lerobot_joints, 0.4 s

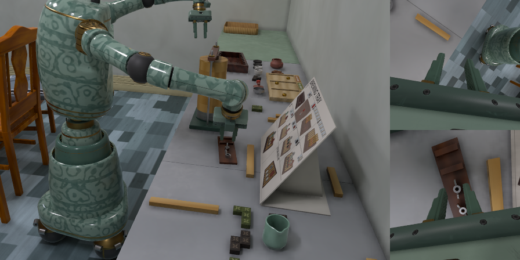R joints 92 64 -91 50 -92 95 -119, 546 -530 63, 11 37 -92, 95 -31 -1, 30. L joints 120 37 -97 72 -91 102 -86, 600 186 266, 0 -38 -92, -100 0 1, 38. Torso joints 240. Base. Camera 181 -1569 618, 21 87 -44, 98 -21 4
{"right_j1.pos": 92.0, "right_j2.pos": 64.3, "right_j3.pos": -91.1, "right_j4.pos": 50.5, "right_j5.pos": -92.2, "right_j6.pos": 94.8, "right_j7.pos": -119.0, "right_grip.pos": 27, "left_j1.pos": 119.9, "left_j2.pos": 37.0, "left_j3.pos": -97.2, "left_j4.pos": 72.3, "left_j5.pos": -91.0, "left_j6.pos": 102.1, "left_j7.pos": -85.9, "left_grip.pos": 35, "t1.pos": 239.5, "forward.pos": 0.0, "left.pos": 0.0, "turn_left.pos": 0.0}

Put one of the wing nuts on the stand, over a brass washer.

{"right_j1.pos": 86.8, "right_j2.pos": 61.9, "right_j3.pos": -90.0, "right_j4.pos": 46.5, "right_j5.pos": -89.1, "right_j6.pos": 90.7, "right_j7.pos": -120.4, "right_grip.pos": 27, "left_j1.pos": 119.9, "left_j2.pos": 37.0, "left_j3.pos": -97.2, "left_j4.pos": 72.3, "left_j5.pos": -91.0, "left_j6.pos": 102.1, "left_j7.pos": -85.9, "left_grip.pos": 35, "t1.pos": 239.5, "forward.pos": 0.0, "left.pos": -0.1, "turn_left.pos": 0.0}
